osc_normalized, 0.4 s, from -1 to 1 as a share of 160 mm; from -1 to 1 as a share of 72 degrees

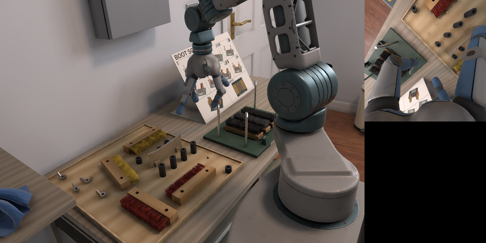R 480 -229 175, 0 -1 -100, 100 -5 0, 54, tips 0 -34 158, 124 0 138, 0 39 158, -124 0 138. Base. Camera -45 499 584, 58 -67 -47, -78 -62 -8

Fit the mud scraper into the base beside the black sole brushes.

[0.253, 0.534, -0.037, 0.000, 0.000, 0.000, 0.69, 0.000, 0.046, 0.000, 0.000, 0.000, 0.000, 0.000, -0.081, 0.000, 0.000, 0.000, 0.000, 0.000, 0.000, 0.000]
